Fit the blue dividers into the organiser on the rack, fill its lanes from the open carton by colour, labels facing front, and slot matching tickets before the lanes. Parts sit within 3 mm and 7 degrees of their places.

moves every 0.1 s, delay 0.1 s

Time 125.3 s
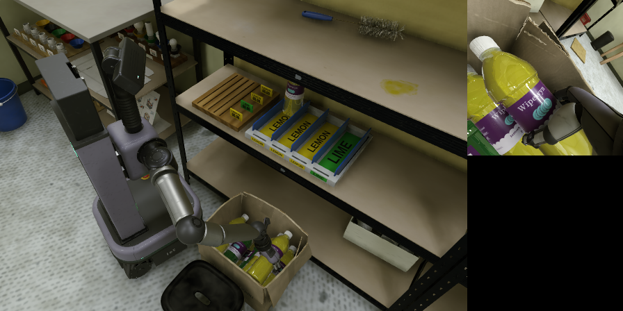C549 R536825394485598514577521439067t513502605i518583606m504580606r489581602e466735377

Rt501532496i500482501m500491499r500493501
R500493500
R499484501t502529496r500493500
R497471501503500499500t501527496m500492500
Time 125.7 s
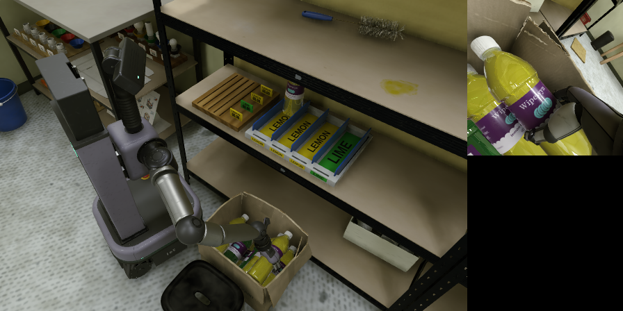C549 R535824394484598514576521439059t513507605i518579606m503579605r489579602e465735377

R494456502506501497500
R491443504509501496500r501492500
R489436507510501497500
R488433510510501498500
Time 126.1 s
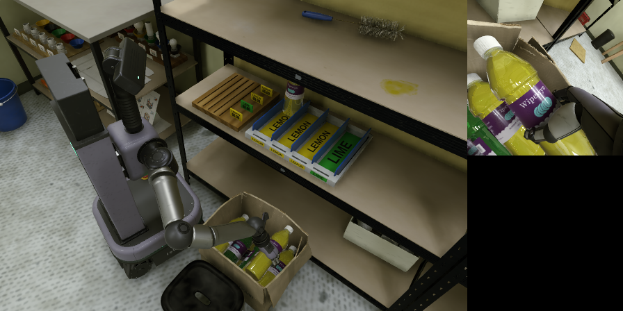C549 R533809396487597522576524440059t514507605i518579606m503578605r490579602e454736373

R488435512510500499500
R490448510508500499500
hold
hold
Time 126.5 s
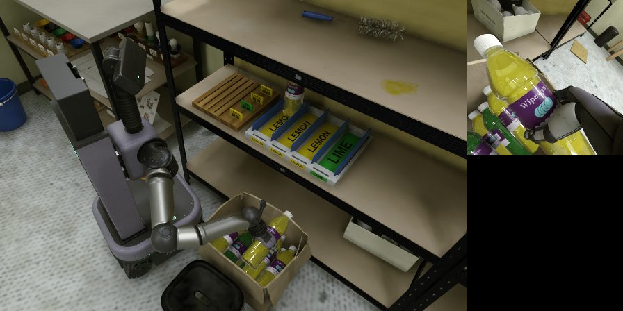C549 R530794399489595530576528442059t514507605i518579606m503578605r490579602e447736372

Rt499526496
hold
hold
R500485503503499498500
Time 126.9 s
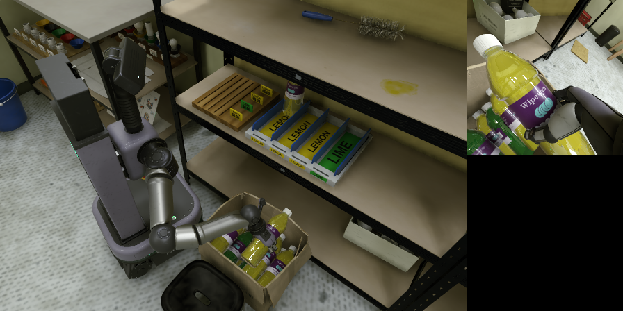C549 R530792399489594532577529442059t513507605i518579606m503578605r490579602e446736371

R499473505506498496500
R498454509512497493500
R498442512516495491500
R498433515519494489500
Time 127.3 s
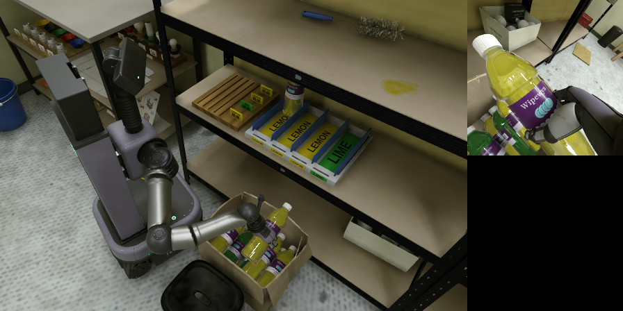C549 R530781402493591541580530448059t513507605i518579606m503578605r490579602e442738371

R497430516520494488500
R497429517521494488500
R498429519520494488500
R500430522519494489500
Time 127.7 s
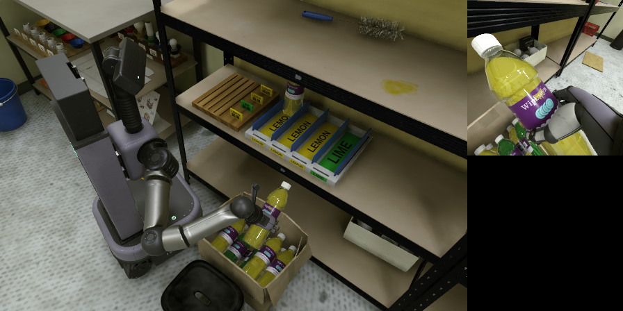C549 R529762407500581558586530458059t512507605i518579606m503578605r490579602e439741371

R502431526518495489500
R504434531517496489500
R505436535516497489500
R506438538515498489500
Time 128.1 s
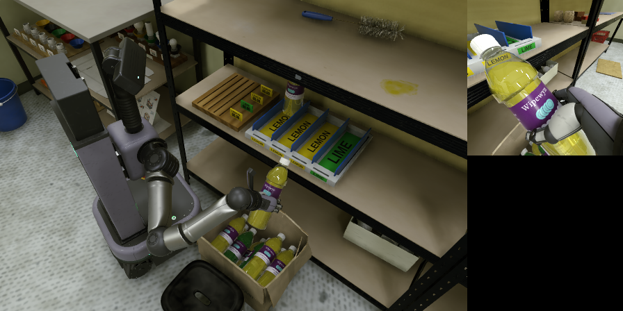C549 R531738417507566575592525470059t510507605i517578606m503578605r489579602e444743372

R507440541514499489500
R508443544512500490500t504526497i500487501
R509445547511500490500
R511446549510501490500
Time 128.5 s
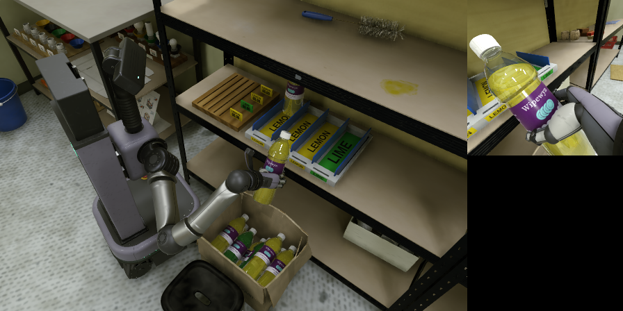C549 R533722429512555583594520473059t510507605i517578606m503578605r489579602e451742373

R512448550510501490500
R513449551510502491500t505526497r500492501
R514451552510502491500
R517454554510501491500
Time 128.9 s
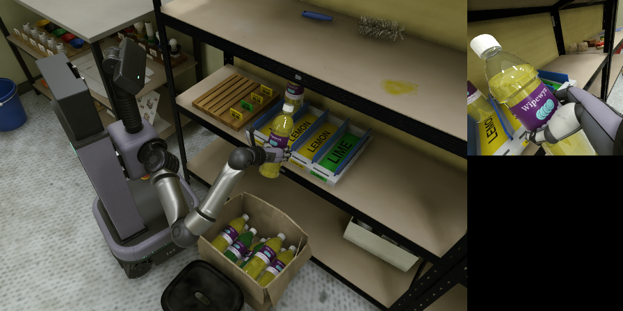C549 R539704448519542589596512474059t511507605i517578606m503578606r489579602e465734377

R520458555510501491500
R525464556511500491500
R530470556512500491500
R536478556512500491500
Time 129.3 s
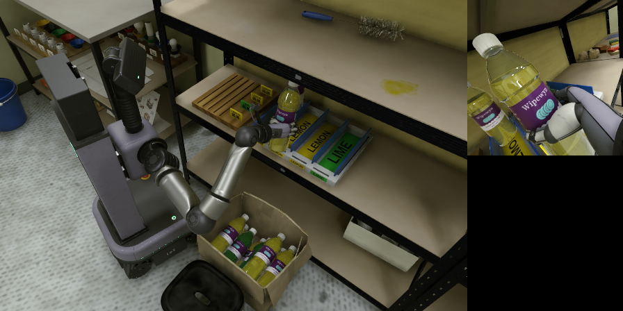C549 R547692466523529593596506474059t512507605i517578606m503578606r489579602e478726384

R541487556512500492500
R545494554512499492500
R548499553513498493500e532490537
R548502551512498493500
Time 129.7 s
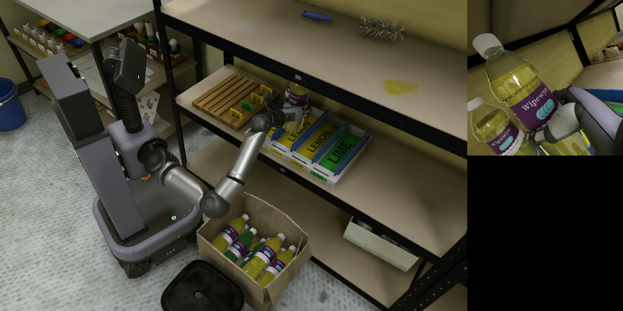C549 R561689483524514596597501476059t511506605i517578606m503578606r489579602e488720395

R546505549510499494500
R540510543t505527496m500492500r501493500
R532516536
R522523524502500499500
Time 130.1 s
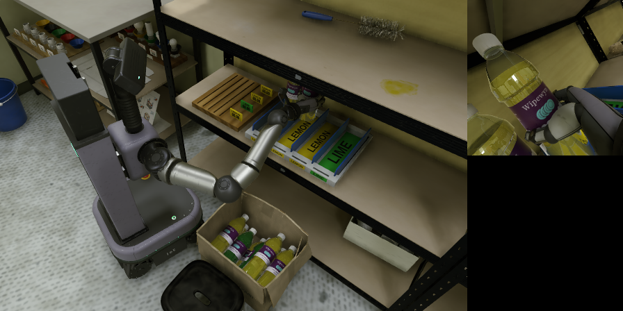C549 R575692498523505597597498478059t512507605i517578606m502578606r489579602e497718408

R514527514
R508525507
R504519503
R501510501
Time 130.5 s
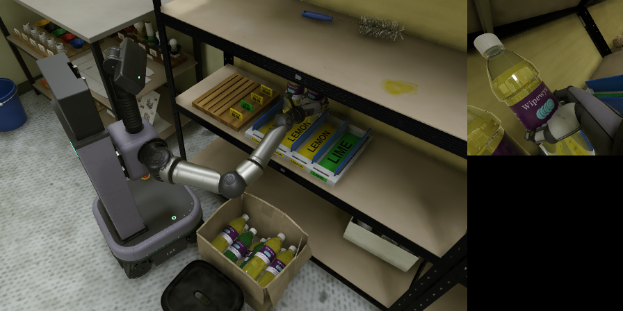C549 R579700502522504597597498478059t512507605i517578606m502578606r489578602e499720411

hold
hold
R498498500
hold
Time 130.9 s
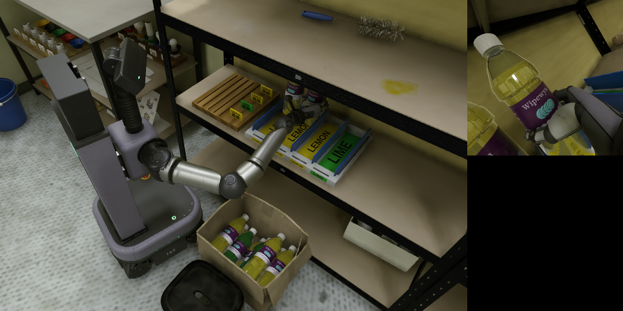C549 R579703502523504597597498478059t512507605i517578606m502578606r489578602e499721411

hold
hold
hold
R498496500
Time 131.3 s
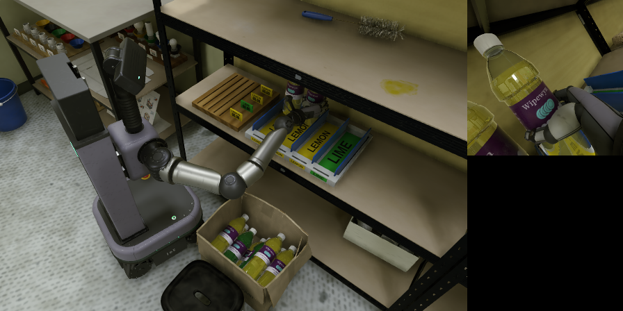C549 R579703502523504597597498477059t512507605i517578606m502578606r489578602e499721411

R497495500
hold
hold
hold
